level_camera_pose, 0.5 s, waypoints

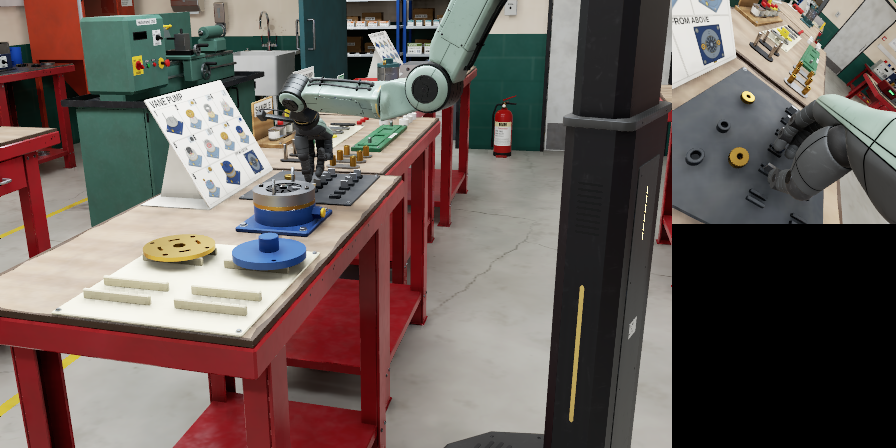R -74 438 1827, 2 100 5, 29 -6 95, 26, tips 20 34 148, 31 79 150, 8 79 150, -13 48 80. Base. Camera 490, -1 30 95, 100 2 0
R482610707502600505529494595026t500500500i500500500m500500500r500500500 B500500500

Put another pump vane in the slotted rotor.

R481612707502600506529494595018t500504500i500494500m500494500
